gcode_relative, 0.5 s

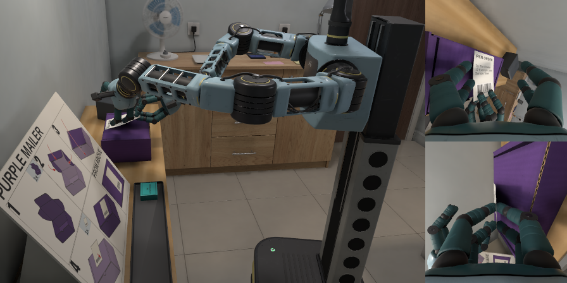R 641 91 114, 89 24 -39, -37 -11 -92, 0, tips 19 -5 130, 19 6 130, -19 6 130, -19 -5 131. L 699 146 153, 51 -60 -62, 41 -46 79, 80, tips 19 48 131, 19 -48 131, -19 -48 131, -19 48 131. Base. Camera 335 1143 535, 6 -90 -43, -100 -8 4

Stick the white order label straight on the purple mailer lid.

T1 G91 G1 X-0.9 Y0.5 Z-1.3 A-0.5 B1.2 C0.0 S0.1
T2 G91 G1 X12.9 Y-24.2 Z-31.6 A0.0 B0.0 C0.0 S80.0
